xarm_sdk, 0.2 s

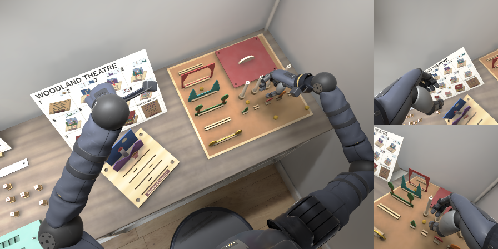R 464 -485 153, 9 36 -93, 99 -8 6, 17, tips 15 31 125, 24 62 125, 6 62 126, -10 41 66, -22 39 60. L 610 25 385, 0 0 -100, -100 0 0, 30, tips 15 -24 124, 21 -69 126, 4 -69 125, -12 -70 122, -27 -72 109. Base. Camera 249 27 1083, 28 -19 -94, -56 -83 0
right.set_servo_cartesian([463.7, -484.7, 152.7, 176.1, -21.2, 86.9])
right.set_gripper_position(148)
right.move_thumb(14.6, 30.6, 124.6)
right.move_index(24.2, 62.4, 125.3)
right.move_middle(6.2, 62.3, 125.7)
right.move_ring(-10.1, 40.5, 65.7)
right.move_little(-21.7, 38.6, 59.8)
left.set_servo_cartesian([609.6, 24.7, 385.1, 179.9, 0.0, -90.0])
left.set_gripper_position(263)
left.move_thumb(15.1, -24.4, 124.4)
left.move_index(21.0, -68.8, 125.6)
left.move_middle(4.1, -69.2, 125.4)
left.move_ring(-12.4, -70.2, 121.7)
left.move_little(-27.4, -72.3, 109.3)
base.move(0.0, 0.0, 0.0)

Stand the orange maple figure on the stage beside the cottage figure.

right.set_servo_cartesian([449.3, -536.7, 152.9, 176.0, -18.2, 84.9])
right.set_gripper_position(146)
right.move_thumb(14.7, 30.6, 124.6)
right.move_index(24.2, 63.0, 126.1)
right.move_middle(6.2, 62.4, 125.7)
right.move_ring(-10.1, 40.6, 65.0)
right.move_little(-21.4, 38.6, 59.8)
left.set_servo_cartesian([609.7, 24.9, 384.9, 180.0, 0.0, -90.0])
left.set_gripper_position(259)
left.move_thumb(15.2, -24.4, 124.5)
left.move_index(20.9, -69.0, 125.6)
left.move_middle(4.1, -69.1, 125.4)
left.move_ring(-12.5, -70.1, 121.7)
left.move_little(-27.3, -72.1, 109.3)
